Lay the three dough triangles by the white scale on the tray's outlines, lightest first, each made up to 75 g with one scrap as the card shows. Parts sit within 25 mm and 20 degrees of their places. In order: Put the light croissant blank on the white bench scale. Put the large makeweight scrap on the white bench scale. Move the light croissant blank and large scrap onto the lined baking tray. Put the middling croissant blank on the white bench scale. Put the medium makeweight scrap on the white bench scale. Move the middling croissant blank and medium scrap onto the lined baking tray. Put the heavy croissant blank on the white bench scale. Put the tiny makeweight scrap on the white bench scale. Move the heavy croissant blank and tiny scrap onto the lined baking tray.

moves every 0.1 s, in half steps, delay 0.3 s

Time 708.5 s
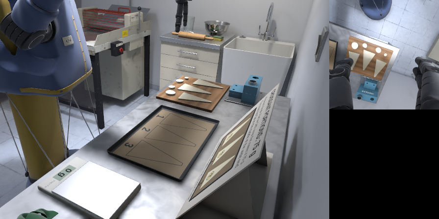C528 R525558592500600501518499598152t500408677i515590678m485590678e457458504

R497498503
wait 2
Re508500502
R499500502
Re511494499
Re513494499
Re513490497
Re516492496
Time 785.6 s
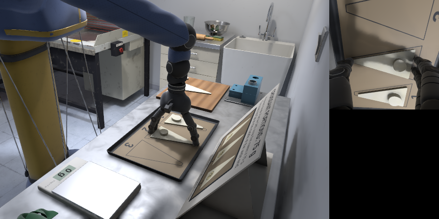C528 R517633446500600500411500545152t500409677i515587679m485587679e434497398

Rt500499499i500501499m500503498
Rm500499500
hold
hold
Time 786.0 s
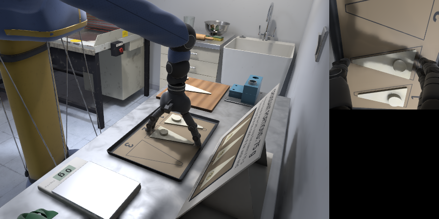C528 R517633446500600500411500545152t500401673i515598674m485598674e434497398

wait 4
R499492502
R499486502t500497498i500503498m500503498
R498474501
R497458503t500498499
R501432511m500501500
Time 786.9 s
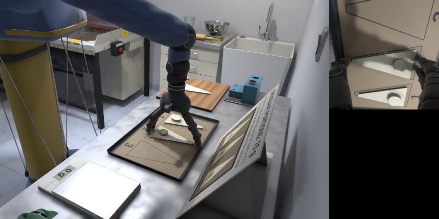C528 R517632446500600500411500545152t500402673i515597674m485597674e434496398

R505416526
R515422560e530466518
R525446593499502502500
R534472614
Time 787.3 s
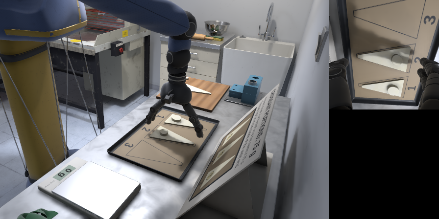C528 R517622447501600500411500545152t500399671i515599672m485600673e432493397

R534492621
R534496621e580506565
R532496620e579502569
R532496622500502500500
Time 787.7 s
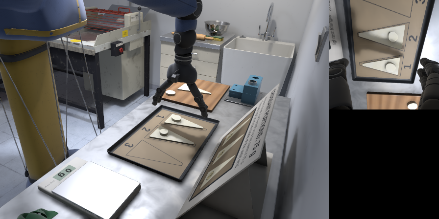C528 R522613463500600500411500546152t500399671i515600672m485600673e442488403

R532496622
R534496623
R532498620e572492587
R532498622501500498500
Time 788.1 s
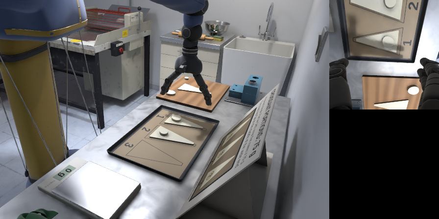C528 R531613491499600500411499547152t500399671i515600672m485600673e459489418

R534496621
R534496621501502498500
R532498620
R532500622
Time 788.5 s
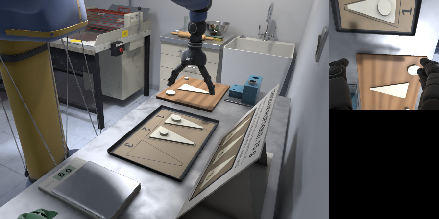C528 R538613516500600500412500547152t500399671i515600672m485600673e474489436

R531508618
R524532595
R517552569e535478588
R507552535
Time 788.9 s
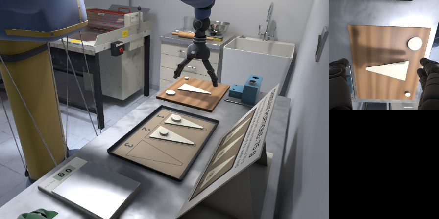C528 R546613541500600500412500547152t500399671i515600672m485600673e486492457

R505534514
R496522499
R499506498
hold
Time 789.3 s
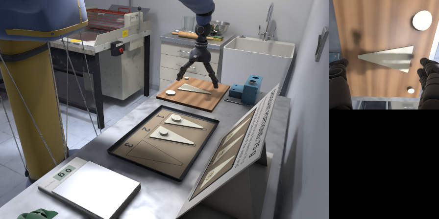C528 R550623553500600500412500547152t500399671i515600672m485600673e493490474

hold
hold
hold
R498510501500502500500
